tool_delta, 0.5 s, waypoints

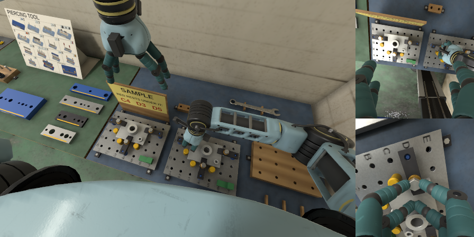R 63 570 206, 0 100 0, 53 0 85, 10, tips 18 -13 130, 19 13 131, -19 5 128, -19 -5 128. L -95 256 261, 0 100 0, 99 0 -15, 112, tips 19 66 131, 19 -66 131, -19 -66 131, -19 66 131. Base. Camera 652, 0 87 49, 100 0 0

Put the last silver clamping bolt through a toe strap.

R512483500500499644490t500521490i501466478m500476485r500524485 L500500500500500500500 B500500500
